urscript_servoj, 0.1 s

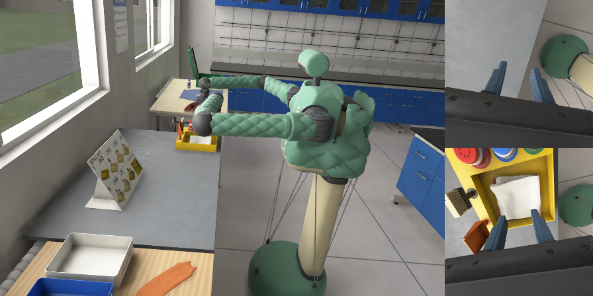R joints 79 78 -79 109 87 -91 -60, 678 -547 256, 0 0 -100, -100 0 0, 40. L joints 89 9 -92 107 87 -87 9, 587 -218 244, 2 -1 -100, -100 0 -2, 40. Torso joints 756. Base. Camera 545 1641 978, -1 -91 -42, -100 -2 8
servoj([1.3858, 1.3581, -1.3844, 1.8949, 1.5269, -1.5828, -1.0406]) # right
rq_move(162) # right
servoj([1.5562, 0.1527, -1.6096, 1.8724, 1.5152, -1.5256, 0.1526]) # left
rq_move(161) # left
set_torso([0.756])
set_base([0.000, 0.000, 0.0000])

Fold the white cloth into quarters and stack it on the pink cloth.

servoj([1.3852, 1.3576, -1.3847, 1.8939, 1.5263, -1.5817, -1.0409]) # right
servoj([1.5556, 0.1526, -1.6089, 1.8656, 1.5296, -1.5346, 0.1458]) # left
